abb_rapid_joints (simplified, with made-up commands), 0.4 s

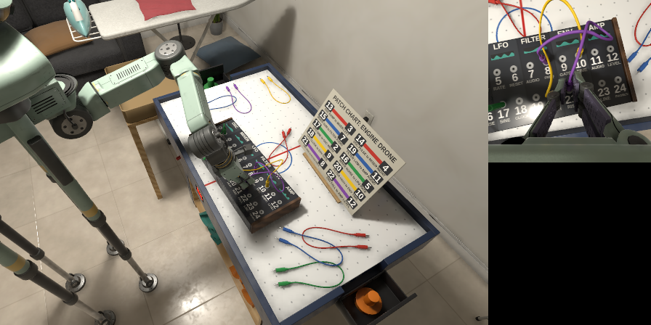R joints 12 102 90 112 107 87 -96, 492 -484 855, 40 -23 -89, -49 -87 1, 11. Torso joints 603. Base. Camera 54 -855 1660, 47 41 -78, 66 -75 0
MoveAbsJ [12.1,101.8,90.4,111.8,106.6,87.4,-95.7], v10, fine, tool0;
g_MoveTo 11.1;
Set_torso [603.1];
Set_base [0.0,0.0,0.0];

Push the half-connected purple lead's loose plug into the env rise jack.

MoveAbsJ [12.2,100.6,89.3,109.2,101.6,87.8,-92.6], v30, fine, tool0;
g_MoveTo 7.0;
Set_base [0.0,-0.1,0.0];
